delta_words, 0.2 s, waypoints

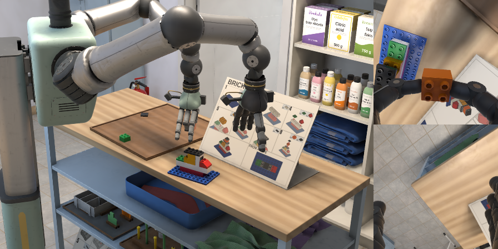R 192 692 1534, 0 100 0, -28 0 96, 126, tips 0 -75 145, 23 74 147, 0 74 147, -23 74 147. L 19 840 1920, 0 100 1, 31 -1 95, 26, tips 0 23 128, 23 -86 142, 0 -21 130, -23 -78 145. Base. Camera 1835, 0 39 92, 100 -1 0

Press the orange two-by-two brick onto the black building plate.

R right 0 tipaway 0 L right 6 up 7 near 50 cw 7 close 15t500491496i500500500m500516493r500500500 B500500500
